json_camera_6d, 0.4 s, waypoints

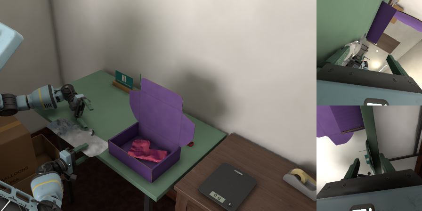R -339 213 1425, 65 -38 66, -6 84 54, 58. L -356 60 1542, 61 62 -49, 37 -77 -52, 109. Base. Camera 1000, 5 -83 -56
{"right": {"position": [-0.339, 0.213, 1.425], "rotation": [0.757, 0.388, -0.525, -0.057, 0.841, 0.539], "gripper": 0.058}, "left": {"position": [-0.356, 0.060, 1.542], "rotation": [0.702, -0.136, 0.699, 0.367, -0.772, -0.519], "gripper": 0.109}, "base": [0.000, 0.000, 0.000]}

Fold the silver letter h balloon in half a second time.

{"right": {"position": [-0.339, 0.213, 1.425], "rotation": [0.757, 0.388, -0.525, -0.058, 0.841, 0.538], "gripper": 0.052}, "left": {"position": [-0.356, 0.061, 1.543], "rotation": [0.702, -0.136, 0.699, 0.369, -0.771, -0.520], "gripper": 0.110}, "base": [0.000, 0.000, 0.000]}
